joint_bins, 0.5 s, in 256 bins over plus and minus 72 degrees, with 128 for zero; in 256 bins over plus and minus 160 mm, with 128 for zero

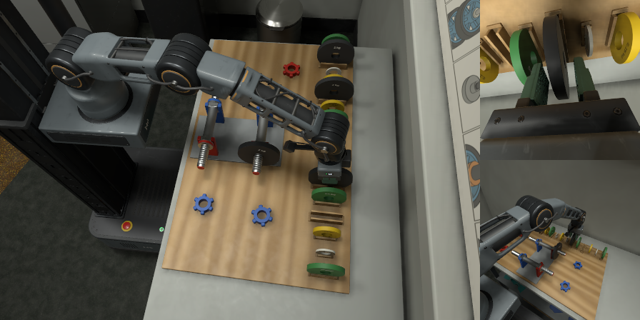R joints 14 69 47 2 57 -13, 691 -146 105, 13 0 -99, 3 100 0, 38. Torso joints 541. Base. Camera 575 -585 1006, -12 45 -89, 99 12 -7

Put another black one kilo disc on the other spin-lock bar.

128 128 128 128 128 128 0 128 128 128 128
